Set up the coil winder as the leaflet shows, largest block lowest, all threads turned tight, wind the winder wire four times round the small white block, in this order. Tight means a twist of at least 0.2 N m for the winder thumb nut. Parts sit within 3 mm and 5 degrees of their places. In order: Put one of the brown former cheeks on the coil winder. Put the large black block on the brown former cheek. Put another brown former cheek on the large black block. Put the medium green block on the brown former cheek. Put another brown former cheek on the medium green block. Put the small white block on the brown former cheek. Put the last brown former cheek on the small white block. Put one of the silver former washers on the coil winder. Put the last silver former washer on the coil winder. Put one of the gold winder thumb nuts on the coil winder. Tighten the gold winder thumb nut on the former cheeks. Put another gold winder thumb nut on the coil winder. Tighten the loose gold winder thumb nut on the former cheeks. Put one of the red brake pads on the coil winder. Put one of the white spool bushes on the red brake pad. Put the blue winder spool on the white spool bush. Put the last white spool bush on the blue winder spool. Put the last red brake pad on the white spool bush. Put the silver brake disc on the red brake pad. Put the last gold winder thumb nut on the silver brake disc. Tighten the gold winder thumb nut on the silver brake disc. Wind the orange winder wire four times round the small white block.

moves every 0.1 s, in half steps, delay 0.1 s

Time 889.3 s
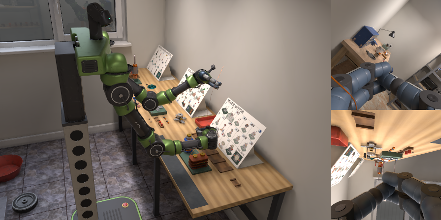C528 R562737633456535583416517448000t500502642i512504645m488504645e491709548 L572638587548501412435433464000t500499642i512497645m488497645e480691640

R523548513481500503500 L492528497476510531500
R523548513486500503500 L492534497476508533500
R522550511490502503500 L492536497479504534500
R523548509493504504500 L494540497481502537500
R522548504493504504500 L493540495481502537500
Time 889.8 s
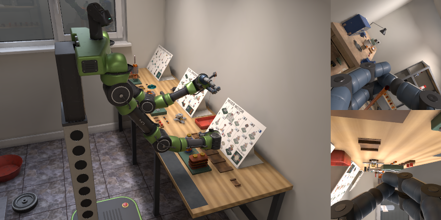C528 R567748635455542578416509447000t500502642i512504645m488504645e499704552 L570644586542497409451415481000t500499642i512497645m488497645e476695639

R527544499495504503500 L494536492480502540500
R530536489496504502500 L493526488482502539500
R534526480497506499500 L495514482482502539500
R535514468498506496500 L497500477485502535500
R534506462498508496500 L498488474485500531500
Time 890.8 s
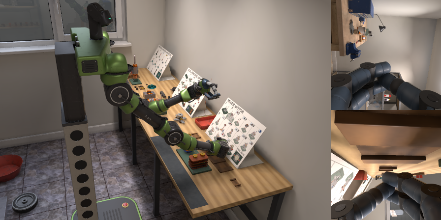C528 R581757626461546580412508453000t500502642i512504645m488504645e513693552 L570648579542496409496400502000t500499642i512497645m488497645e468701634

R528496454498508488500 L501490463495500512500
R523500458499508489500 L500494466494500510500
R518500466497506490500 L500496470496500509500
R511498478
R503498489498502496500 L498498492
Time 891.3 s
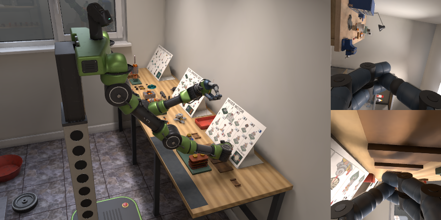C528 R587757617469549581410514458000t500502642i512504645m488504645e511695547 L571646572542496409505400506000t500499642i512497645m488497645e468701631

hold
hold
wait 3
R496496502
R495496503 L495498503
hold
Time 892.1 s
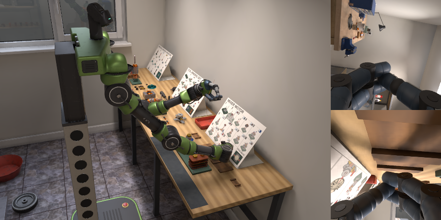C528 R588758616471550581410515459000t500502642i512504645m488504645e511696547 L571646570542497409506400507000t500499642i512497645m488497645e468701630

hold
hold
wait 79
R502492490504500498500 L496498493498504505500
R507488478506502499500 L495500482495510512500
R512484462509504500500 L493500470491516518500
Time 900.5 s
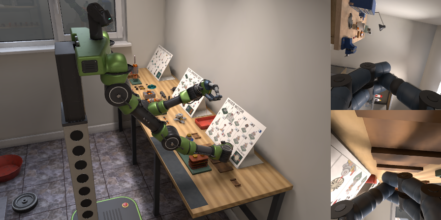C528 R588757615471550582410515459000t500502642i512504645m488504645e510696547 L571646570541497409508401507000t500499642i512497645m488497645e468701630

R515480451511504499500 L493500461491518521500
R516478444513504500500 L492496459491516523500
R515474442513504500500 L494492463492512520500
R512474442514504502500 L495488469492508520500
R508472442514502504500 L495486473493504517500
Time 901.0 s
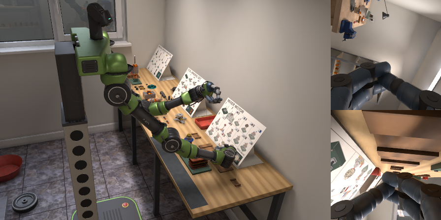C528 R591753605474543587409519463000t500502642i512504645m488504645e511696542 L570646562531497405523403511000t500499642i512497645m488497645e470699628

R503472442514502504500 L495484473495502516500
R501472441514500504500 L496484475494500514500
R495476439514500504500 L495486478496500514500
R491476439514500504500 L494488476497500511500
R484480439512500505500 L492490477498500510500
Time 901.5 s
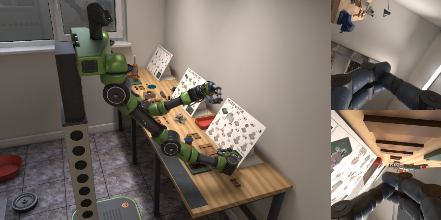C528 R592749593475534591408520467000t500502642i512504645m488504645e511697536 L570644557530496405533407514000t500499642i512497645m488497645e470699625

R479482439509500504500 L492492477497500508500
R476486441508500503500 L492492480497500508500
R474486441508500503500 L492492480497500506500
R472488442 L492490481
R470490443505500502500 L493488483
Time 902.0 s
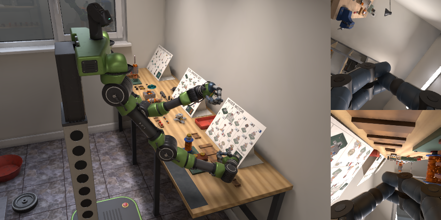C528 R589746581475527593407520469000t500502642i512504645m488504645e507700530 L569642552530496405539409516000t500499642i512497645m488497645e470699623

R468492444504500503500 L493484488
R465492446 L492482489
R463492447504498503500 L493480490
R458492450505498502500 L491478491
R453492454508500503500 L493476490
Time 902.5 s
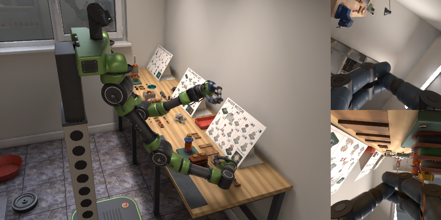C528 R583744570474525594407519470000t500502642i512504645m488504645e500705526 L568639549530496405539409516000t500499642i512497645m488497645e470698621

R447490460509500504500 L491476491
R442490467510500506500 L491476491
R441488474512500505500 L489478492
R445490481512498505500 L489482492
R455490487509498504500 L491486491
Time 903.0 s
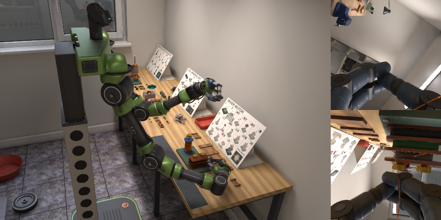C528 R572743562474518595406518471000t500502642i512504645m488504645e490710524 L567635547531496405539409516000t500499642i512497645m488497645e471697620

R469494493
hold
L496498500
hold
hold
hold
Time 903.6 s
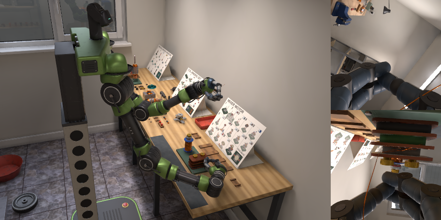C528 R567742561473514595406517471000t500502642i512504645m488504645e485712524 L566634546531496405539409516000t500499642i512497645m488497645e471696619

hold
R498498501
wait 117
R512500505497500499500 L498502505
R528502510495500498500 L500508509
R546506519491500496500 L504516512
R557506527490500494500 L506520515
R562508535487500493500 L504520516
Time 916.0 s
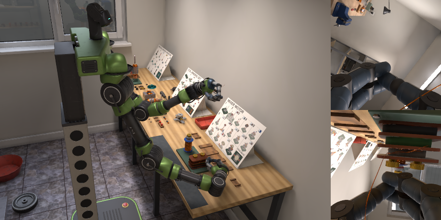C528 R571742562473516595406517470000t500502642i512504645m488504645e489710524 L567635547531496405539409516000t500499642i512497645m488497645e471697619

R559506544487500493500 L504520516
R553504554490502494500 L501518515
R545504560493502495500 L501518515
R539504565 L499518516
R534504570495500498500 L500516518
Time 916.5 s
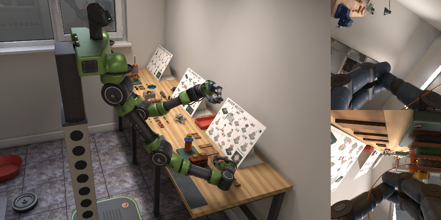C528 R583744571474524594407519469000t500502642i512504645m488504645e501704526 L568640550531496405539409516000t500499642i512497645m488497645e470698621

R531506572494500497500 L501510520
R529508573491500496500 L501506524
R523510574491500496500 L501502529
R520512573488500495500 L501500531
R514514574486500496500 L501502531
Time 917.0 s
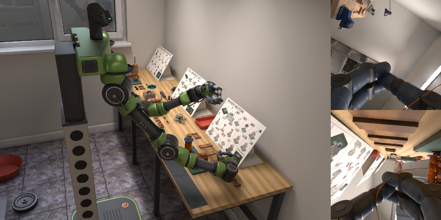C528 R590746585474528592407519468000t500502642i512504645m488504645e509699531 L569642554531496405539409516000t500499642i512497645m488497645e470699623

R508518575486498494500 L500506530
R501522574484498495500 L498510530
R493524573483498493500 L499512532
R488526572484498495500 L496514536
R484526572484496495500 L495512539
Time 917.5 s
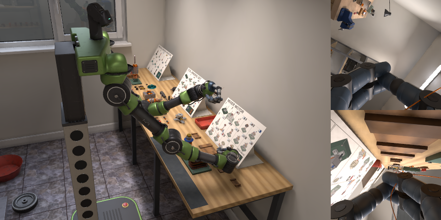C528 R592751600474538589408519465000t500502642i512504645m488504645e512695538 L570644560531496405539409516000t500499642i512497645m488497645e469700626

R479526572483496498500 L495508546
R474524570484494499500 L494502548
R466516570487492505500 L494496553
R461508568493490508500 L492492554
R458500567498488513500 L492492554
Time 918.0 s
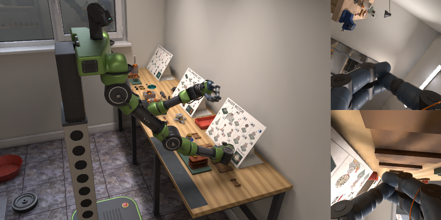C528 R589757614471548583410516460000t500502642i512504645m488504645e512695546 L570646568531496405539409516000t500499642i512497645m488497645e468701630

R456496566500488513500 L492496554
R453496565502490512500 L490500550
R449500563501490511500 L490504550
R448500561500492509500 L489506549497500499500
R447496557501492506500 L488500551
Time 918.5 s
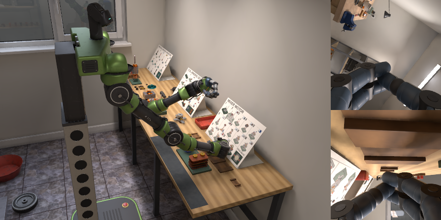C528 R580757627461545580412508453000t500502642i512504645m488504645e512693552 L569646579531496405539409516000t500499642i512497645m488497645e467702634

R445482547502492504500 L486478555496500497500
R447464532504492500500 L485452558495500498500
R451446514505492497500 L483430558495500498500t500485491
R455434501506494495500 L483416558495500498500t500487493i500513494m500512494
R461430491509496495500 L480412560494500497500t500494496i500507497m500507497
